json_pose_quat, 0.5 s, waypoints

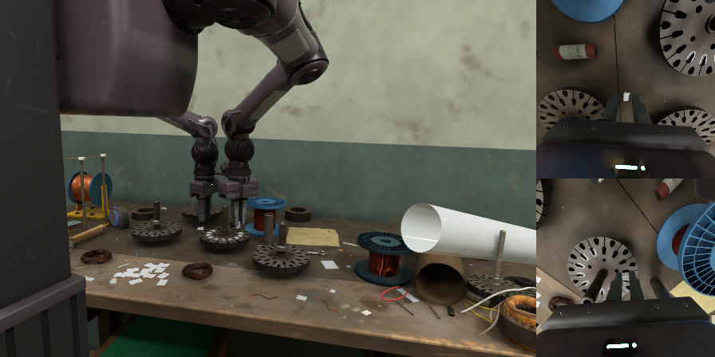R 510 -18 830, 0 0 -100, 88 -48 0, 12. L 569 133 807, 0 0 -100, -100 -6 0, 24. Base. Camera -345 -435 1123, 92 35 -17, 36 -93 3
{"right": {"position": [0.510, -0.018, 0.830], "rotation": [0.000, -0.859, -0.511, -0.001], "gripper": 0.012}, "left": {"position": [0.569, 0.133, 0.807], "rotation": [0.001, -0.728, 0.686, 0.001], "gripper": 0.024}, "base": [0.000, 0.000, 0.000]}

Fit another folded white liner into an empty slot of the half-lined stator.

{"right": {"position": [0.509, -0.017, 0.819], "rotation": [0.000, -0.861, -0.508, 0.000], "gripper": 0.009}, "left": {"position": [0.565, 0.156, 0.780], "rotation": [-0.001, -0.737, 0.676, 0.000]}}
